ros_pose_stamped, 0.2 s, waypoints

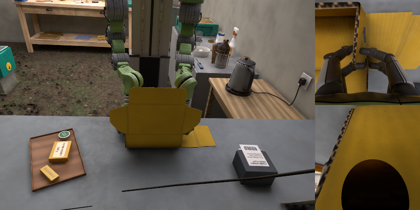R 579 -121 14, 55 -8 -83, 6 100 -6, 5, tips 18 -14 128, 18 7 125, -18 8 128, -18 -13 129. L 564 118 17, 11 -1 -99, 4 100 -1, 1, tips 17 -11 131, 18 -28 144, -18 -10 125, -18 11 126. Base. Camera 1347 -79 674, -84 9 -54, 7 100 6
right_pose: {position: {x: 0.5793, y: -0.1212, z: 0.0145}, orientation: {x: 0.020, y: 0.956, z: -0.038, w: 0.290}}
right_gripper: {position: 0.0052}
right_thumb: {thumb_x: 0.0176, thumb_y: -0.0141, thumb_z: 0.1283}
right_index: {index_x: 0.0184, index_y: 0.0071, index_z: 0.1254}
right_middle: {middle_x: -0.0184, middle_y: 0.0079, middle_z: 0.1281}
right_ring: {ring_x: -0.0184, ring_y: -0.0134, ring_z: 0.1288}
left_pose: {position: {x: 0.5640, y: 0.1181, z: 0.0170}, orientation: {x: 0.019, y: 0.998, z: -0.006, w: 0.057}}
left_gripper: {position: 0.0013}
left_thumb: {thumb_x: 0.0170, thumb_y: -0.0107, thumb_z: 0.1307}
left_index: {index_x: 0.0184, index_y: -0.0280, index_z: 0.1437}
left_middle: {middle_x: -0.0184, middle_y: -0.0102, middle_z: 0.1252}
left_ring: {ring_x: -0.0184, ring_y: 0.0105, ring_z: 0.1263}
base: {forward: 0.0000, left: 0.0000, turn_left: 0.000}

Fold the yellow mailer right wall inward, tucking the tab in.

right_pose: {position: {x: 0.5740, y: -0.1213, z: -0.0056}, orientation: {x: 0.023, y: 0.958, z: -0.037, w: 0.283}}
right_gripper: {position: 0.0000}
right_thumb: {thumb_x: 0.0181, thumb_y: -0.0023, thumb_z: 0.1229}
right_index: {index_x: 0.0184, index_y: -0.0054, index_z: 0.1181}
right_middle: {middle_x: -0.0184, middle_y: -0.0104, middle_z: 0.1171}
right_ring: {ring_x: -0.0184, ring_y: 0.0060, ring_z: 0.1182}
left_pose: {position: {x: 0.5651, y: 0.1182, z: 0.0128}, orientation: {x: 0.015, y: 0.998, z: -0.001, w: 0.057}}
left_gripper: {position: 0.0967}
left_thumb: {thumb_x: 0.0185, thumb_y: 0.0300, thumb_z: 0.1323}
left_index: {index_x: 0.0184, index_y: -0.0829, index_z: 0.1401}
left_middle: {middle_x: -0.0184, middle_y: -0.0304, middle_z: 0.1306}
left_ring: {ring_x: -0.0184, ring_y: 0.0309, ring_z: 0.1304}
base: {forward: 0.0000, left: 0.0000, turn_left: 0.001}
